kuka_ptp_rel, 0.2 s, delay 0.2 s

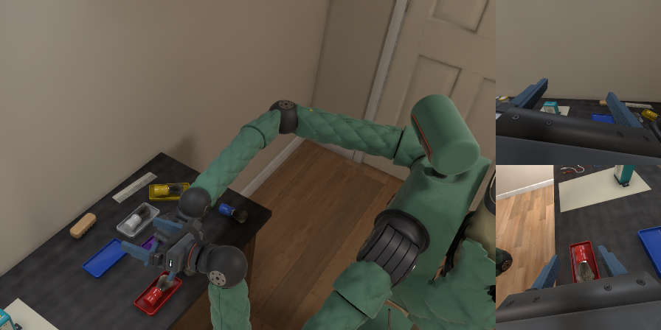R joints 91 -12 -90 83 -95 41 7, 590 570 109, -1 76 -65, 100 1 0, 72. L joints 16 52 49 131 -125 81 -6, 530 672 402, 99 15 -7, 12 -95 -30, 110. Torso joints 489. Camera -28 1191 1306, 37 -64 -67, -83 -56 7

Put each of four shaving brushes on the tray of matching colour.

R: PTP_REL {A1 0.99, A2 1.59, A3 0.81, A4 1.91, A5 0.32, A6 0.77, A7 0.92}
R: GRIP(80.1)
